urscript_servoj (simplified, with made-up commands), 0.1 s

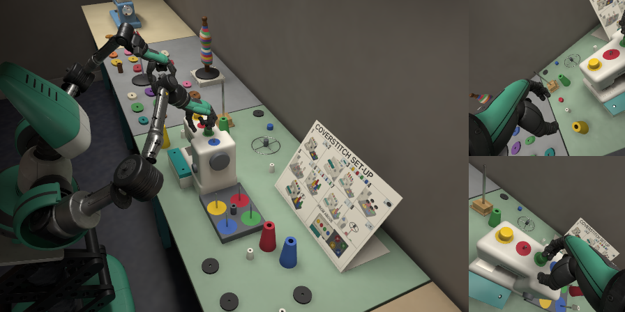R joints 143 23 -92 86 84 -85 63, 613 -15 262, 3 1 -100, 100 0 3, 34, tips 14 22 124, 24 71 125, 7 71 125, -10 40 66, -21 39 59. L joints 135 58 -69 98 84 -101 38, 557 265 314, -1 1 -100, -100 0 1, 56, tips 15 -11 125, 24 -82 126, 7 -83 126, -10 -40 66, -22 -39 60. Torso joints 87. Base. Camera 288 -1046 1008, 31 71 -63, 92 -40 0
right: servoj([2.4938, 0.4027, -1.5993, 1.4950, 1.4720, -1.4851, 1.1011])
right: rq_move(165)
right: set_thumb([0.014, 0.022, 0.124])
right: set_index([0.024, 0.071, 0.125])
right: set_middle([0.007, 0.071, 0.125])
right: set_ring([-0.010, 0.040, 0.066])
right: set_little([-0.021, 0.039, 0.059])
left: servoj([2.3488, 1.0080, -1.2072, 1.7021, 1.4662, -1.7635, 0.6595])
left: rq_move(106)
left: set_thumb([0.015, -0.011, 0.125])
left: set_index([0.024, -0.082, 0.126])
left: set_middle([0.007, -0.083, 0.126])
left: set_ring([-0.010, -0.040, 0.066])
left: set_little([-0.022, -0.039, 0.060])
set_torso([0.087])
set_base([0.000, 0.000, 0.0000])

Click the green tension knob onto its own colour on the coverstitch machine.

right: servoj([2.4947, 0.3674, -1.6062, 1.4112, 1.4956, -1.4867, 1.0472])
right: rq_move(164)
right: set_index([0.023, 0.071, 0.126])
right: set_middle([0.006, 0.072, 0.127])
right: set_little([-0.021, 0.039, 0.060])
left: servoj([2.3491, 1.0085, -1.2067, 1.7031, 1.4667, -1.7638, 0.6599])
left: rq_move(105)
left: set_middle([0.007, -0.082, 0.126])
left: set_little([-0.021, -0.039, 0.060])
set_base([0.000, 0.000, -0.0001])
